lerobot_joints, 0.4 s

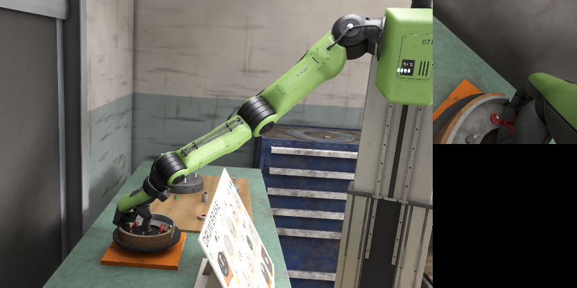R joints 23 39 33 -47 54, 416 -644 879, -16 -5 -99, 34 -94 0, 2, tips 18 34 107, 19 56 108, 7 44 66, -10 42 58. Torso joints 896. Base. Camera 1293 -44 1380, -90 -37 -22, -40 92 6
{"j1.pos": 22.7, "j2.pos": 38.7, "j3.pos": 33.4, "j4.pos": -46.8, "j5.pos": 54.3, "grip.pos": 2, "thumb_x.pos": 17.7, "thumb_y.pos": 33.6, "thumb_z.pos": 107.0, "index_x.pos": 18.6, "index_y.pos": 56.3, "index_z.pos": 108.1, "middle_x.pos": 6.5, "middle_y.pos": 44.2, "middle_z.pos": 65.8, "ring_x.pos": -10.1, "ring_y.pos": 42.4, "ring_z.pos": 58.1, "t1.pos": 896.1, "forward.pos": 0.0, "left.pos": 0.0, "turn_left.pos": 0.0}

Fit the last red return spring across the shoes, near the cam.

{"j1.pos": 22.7, "j2.pos": 38.7, "j3.pos": 33.4, "j4.pos": -46.8, "j5.pos": 54.3, "grip.pos": 6, "thumb_x.pos": 17.7, "thumb_y.pos": 30.6, "thumb_z.pos": 108.0, "index_x.pos": 18.6, "index_y.pos": 59.3, "index_z.pos": 108.1, "middle_x.pos": 6.5, "middle_y.pos": 44.3, "middle_z.pos": 65.9, "ring_x.pos": -10.1, "ring_y.pos": 42.4, "ring_z.pos": 58.2, "t1.pos": 896.1, "forward.pos": 0.0, "left.pos": 0.0, "turn_left.pos": 0.0}
